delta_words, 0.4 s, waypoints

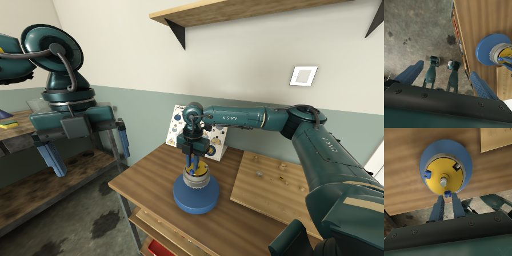R 1 335 383, -2 100 -1, 86 1 -50, 19. L -214 185 231, 0 100 0, 87 0 50, 110. Base. Head -30 25. Camera 517, 0 42 91, 100 0 0

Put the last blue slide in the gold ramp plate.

R right 66 up 23 away 16 tipaway 2 ccw 1 tipright 1 L right 0 B500500500 E500500
